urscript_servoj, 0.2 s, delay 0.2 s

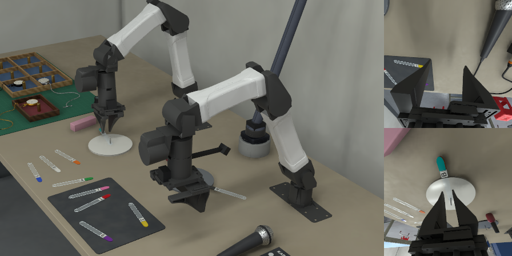R joints 3 11 110 55 79 -79, 380 -290 37, 5 20 -98, -99 12 -2, 20. L joints 1 26 76 80 88 -3, 399 293 109, -2 -3 -100, 7 100 -4, 75. Camera 1101 1416 980, -47 -76 -45, -86 51 2
servoj([0.0584, 0.1987, 1.9216, 0.9594, 1.3734, -1.3838]) # right
rq_move(188) # right
servoj([0.0114, 0.4502, 1.3216, 1.3880, 1.5364, -0.0576]) # left
rq_move(0) # left

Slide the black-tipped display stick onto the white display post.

servoj([0.2928, 0.1894, 1.7792, 1.0779, 1.3924, -1.2585]) # right
